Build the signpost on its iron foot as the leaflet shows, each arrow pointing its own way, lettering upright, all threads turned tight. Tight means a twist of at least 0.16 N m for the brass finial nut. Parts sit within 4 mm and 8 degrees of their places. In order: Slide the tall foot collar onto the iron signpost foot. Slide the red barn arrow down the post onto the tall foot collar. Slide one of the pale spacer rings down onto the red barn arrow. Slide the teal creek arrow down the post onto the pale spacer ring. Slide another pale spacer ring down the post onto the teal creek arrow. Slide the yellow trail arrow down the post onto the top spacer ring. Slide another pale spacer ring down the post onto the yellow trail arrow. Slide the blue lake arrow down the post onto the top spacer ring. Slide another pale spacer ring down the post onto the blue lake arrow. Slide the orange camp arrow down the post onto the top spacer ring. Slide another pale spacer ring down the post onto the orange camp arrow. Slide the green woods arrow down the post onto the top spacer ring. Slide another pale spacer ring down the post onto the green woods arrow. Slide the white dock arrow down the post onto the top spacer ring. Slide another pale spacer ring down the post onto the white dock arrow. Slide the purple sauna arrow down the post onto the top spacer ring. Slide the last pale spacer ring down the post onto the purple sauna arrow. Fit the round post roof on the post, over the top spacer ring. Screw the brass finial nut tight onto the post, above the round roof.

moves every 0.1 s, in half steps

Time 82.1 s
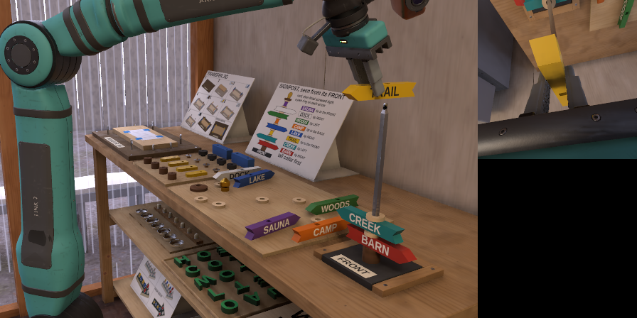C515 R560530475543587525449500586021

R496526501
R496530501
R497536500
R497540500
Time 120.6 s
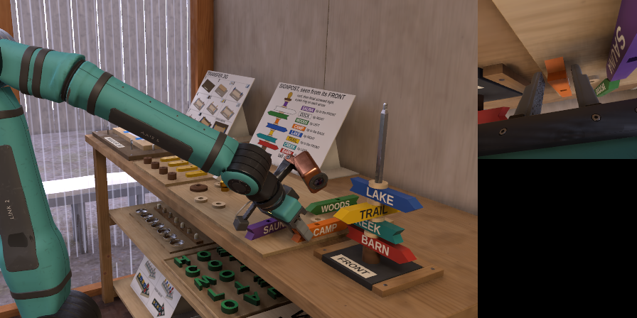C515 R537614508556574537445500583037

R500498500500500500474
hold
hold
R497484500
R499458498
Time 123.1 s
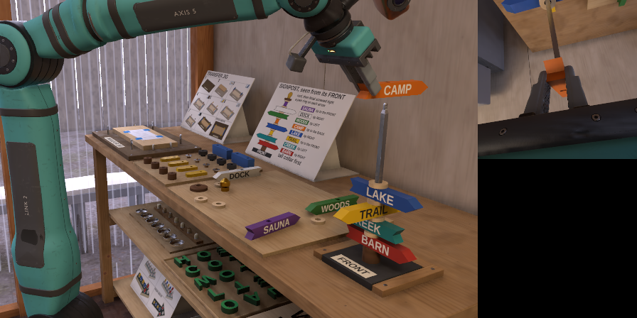C515 R558529473557574534449500586021

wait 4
R496498501
hold
hold
R496506501
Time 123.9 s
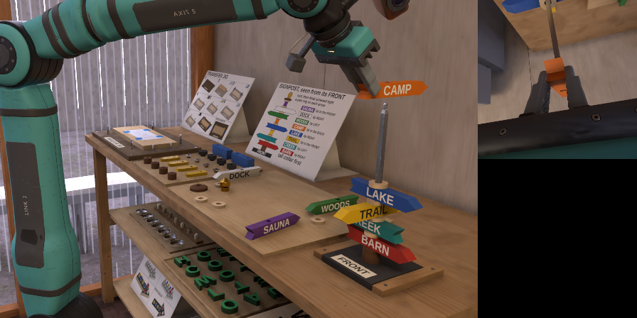C515 R558529474558574534449500586021

R496514501
R496526501
R496532501
R497536500
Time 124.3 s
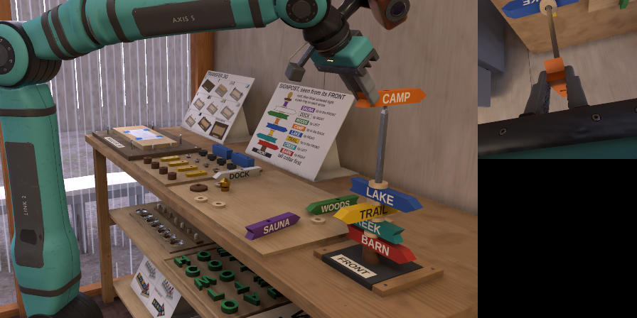C515 R558534474558574534449500586021

R497540500
R497548500501502501500
R496556501
R496566501
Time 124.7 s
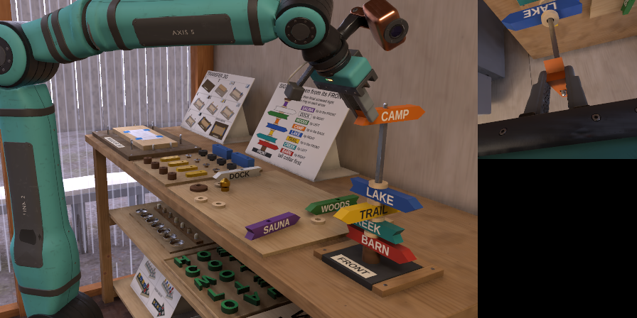C515 R558542474557574534450499586021

R496574501
R496582498
R497588500
R497592500
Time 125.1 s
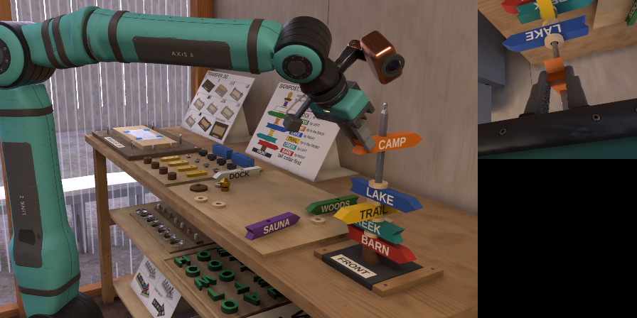C515 R558556474557574534450499586021

R497590500
R497578500
R496560498
R496536501
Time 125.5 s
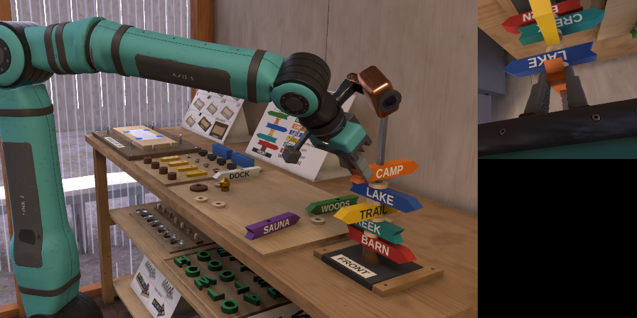C515 R558569474557574534450499586021

hold
hold
hold
hold
R497498500499500499523
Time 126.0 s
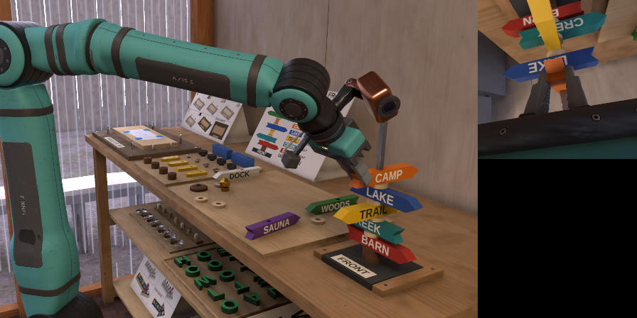C515 R558571474557575534450499586021

hold
hold
R497496500
R482492493
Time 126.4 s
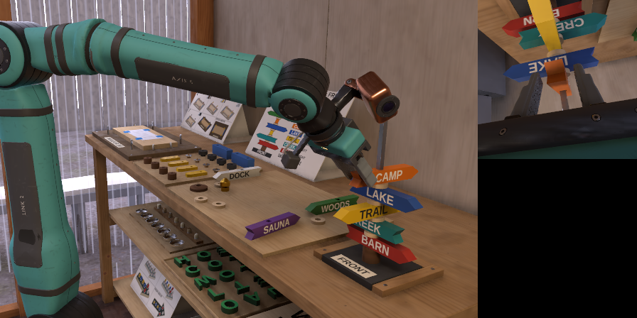C515 R558571474558574534450500586044

R454484478
R416476471
R380468469500502500500
R362470487499504499500
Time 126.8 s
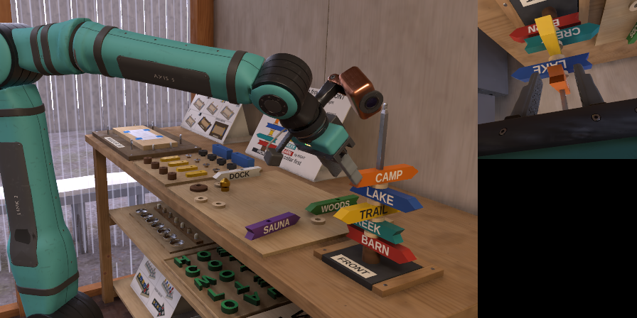C515 R550569470558574534450500586044

R353478515500508500500
R359490548499512501500
R368502578499516501500
R384512597499518501500
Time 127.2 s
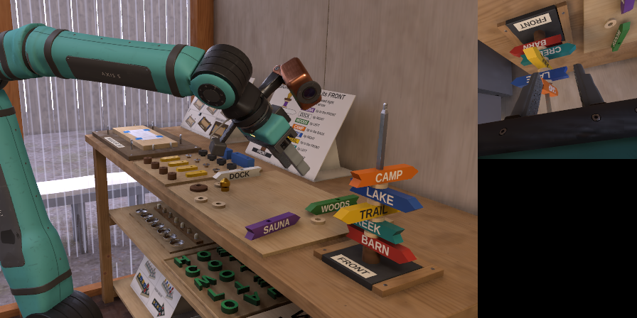C515 R525566475560574530455500589044

R398518610500518500500
R414522611500516500504
R428524603500514500500
R439524597502514501500
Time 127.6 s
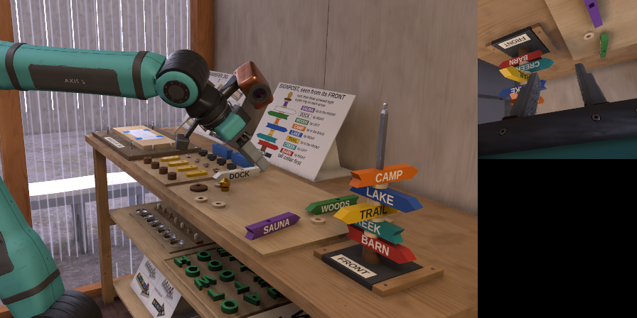C515 R509569493563574523464501593048

R448522589502512501506
R455522583502512501500
R458520578500510500500
R460522577500510500506
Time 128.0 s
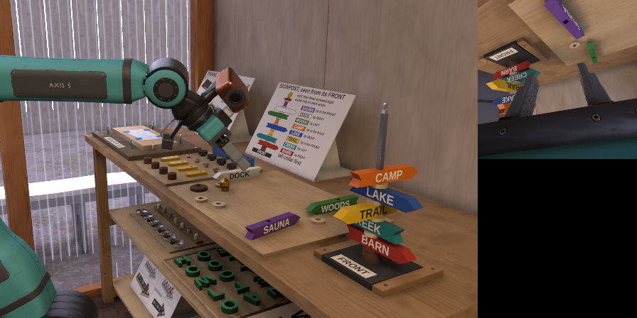C515 R501573507564575518472501596054

R461520575503510499500
R463524575502510501500
R464524576502510501500
R463524576502510501500
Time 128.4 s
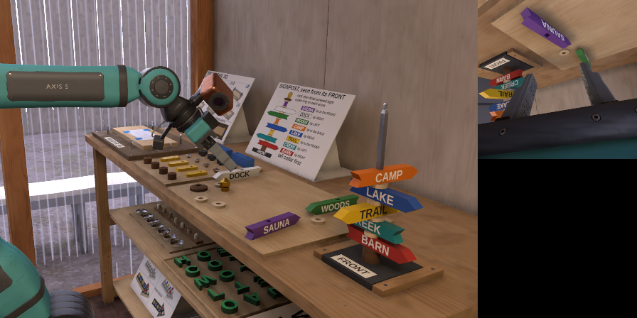C515 R495577520565574514478501598060

R462526575502510501500
R462526575502510501500
R464528578502510501500
R462530580500510500500
